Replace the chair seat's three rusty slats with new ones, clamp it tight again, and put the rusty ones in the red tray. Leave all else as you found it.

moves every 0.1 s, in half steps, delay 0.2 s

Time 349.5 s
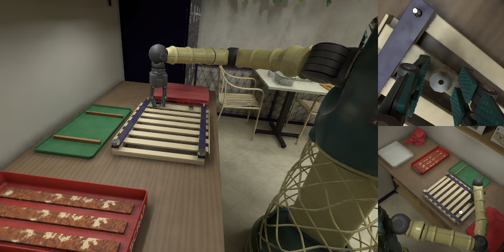C529 R467598487500600500596500527039e570546551

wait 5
R502500496
hold
hold
R501492497
R498484497
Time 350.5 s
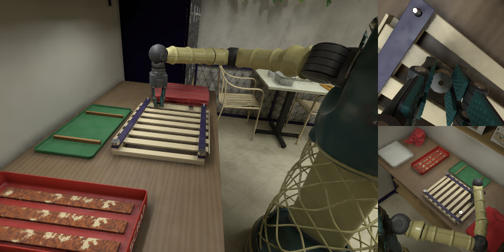C529 R467598487500600500596500527023e570546551

R489480498500502500500
R476482500
R458482502500502500500
R448484506500502500500
R451484514500502500500
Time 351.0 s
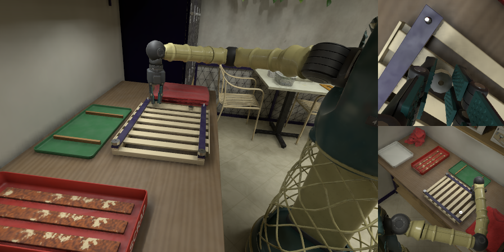C529 R463594487500600500597500526023e567545550

R463486520500502500500
R478488525501504502500
R492490524
R501494519
R505496511500502500500
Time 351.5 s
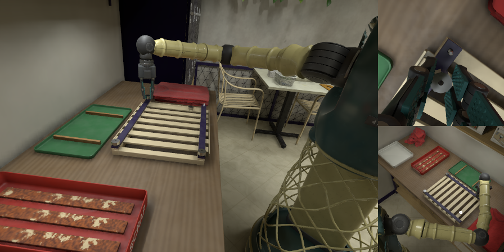C529 R452590493500600500597500523023e561542547

R505496504
R504496499502502499500
hold
hold
hold
